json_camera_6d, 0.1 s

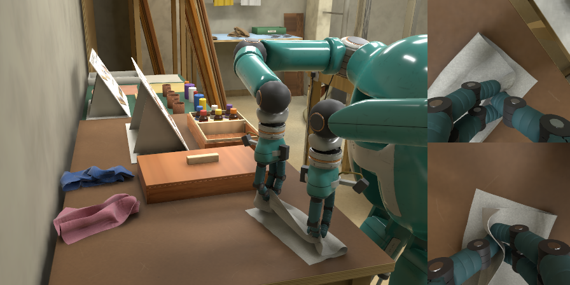R 128 122 973, -1 94 35, 69 -25 68, 0, tips 0 -5 146, 12 0 146, -12 3 148. L 207 177 830, -1 94 35, -48 30 -82, 0, tips 0 1 145, 12 -7 147, -12 -1 146. Base. Camera 502, 0 -94 -34
{"right": {"position": [0.128, 0.122, 0.973], "rotation": [-0.727, -0.248, 0.641, 0.687, -0.251, 0.682], "gripper": 0.000, "thumb": [0.000, -0.005, 0.146], "index": [0.012, 0.000, 0.146], "middle": [-0.012, 0.003, 0.148]}, "left": {"position": [0.207, 0.177, 0.830], "rotation": [0.878, 0.176, -0.446, -0.479, 0.302, -0.824], "gripper": 0.000, "thumb": [0.000, 0.001, 0.145], "index": [0.012, -0.007, 0.147], "middle": [-0.012, -0.001, 0.146]}, "base": [0.000, 0.000, 0.000]}

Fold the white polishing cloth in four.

{"right": {"position": [0.117, 0.137, 0.975], "rotation": [-0.767, -0.232, 0.598, 0.641, -0.265, 0.720], "gripper": 0.000, "thumb": [0.000, 0.021, 0.129], "index": [0.012, -0.019, 0.135], "middle": [-0.012, -0.019, 0.135]}, "left": {"position": [0.201, 0.190, 0.831], "rotation": [0.894, 0.154, -0.421, -0.448, 0.304, -0.841], "gripper": 0.000, "thumb": [0.000, -0.023, 0.129], "index": [0.012, 0.015, 0.135], "middle": [-0.012, 0.016, 0.135]}, "base": [0.000, 0.000, 0.000]}
